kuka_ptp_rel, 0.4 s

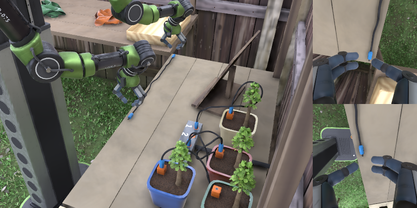R joints -61 15 71 27 -109 60, 257 172 75, 9 -7 -99, 99 12 8, 26, tips 0 -22 130, 12 21 131, -12 21 131. L joints 73 18 67 -31 -97 -61, 175 699 71, 11 10 -99, -98 -18 -13, 26, tips 0 23 130, 12 -21 131, -12 -21 130. Torso joints 776. Base. Camera 857 -637 831, -41 69 -60, 86 51 0

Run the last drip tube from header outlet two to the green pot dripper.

R: PTP_REL {A1 -1.14, A2 0.36, A3 -0.75, A4 -0.40, A5 -0.20, A6 0.29}
R: GRIP(26.0)
L: PTP_REL {A1 0.94, A2 1.68, A3 -2.72, A4 -1.81, A5 1.87, A6 -0.05}
L: GRIP(26.5)
